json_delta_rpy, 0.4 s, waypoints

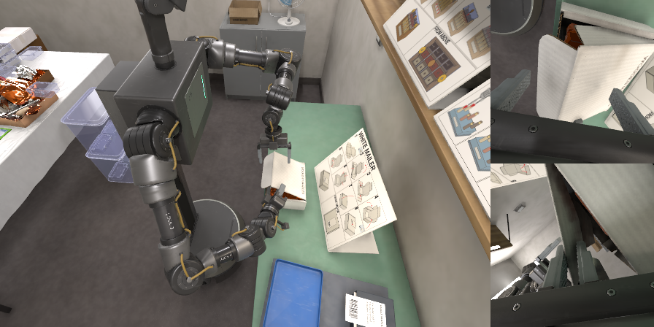R 449 -91 111, 28 95 -13, -44 0 -90, 14. L 415 34 142, 11 -26 -96, 99 0 12, 110. Base. Camera 399 -720 978, -10 65 -75, 99 12 -2

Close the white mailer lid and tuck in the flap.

{"right": {"position": {"x": 0.1, "y": -0.1, "z": -0.2}, "rotation": {"roll": 0.1, "pitch": 0.0, "yaw": 0.0}, "grip": 0.12}, "left": {"position": {"x": 4.4, "y": -12.4, "z": -16.7}, "rotation": {"roll": 2.4, "pitch": 4.7, "yaw": -0.4}}}
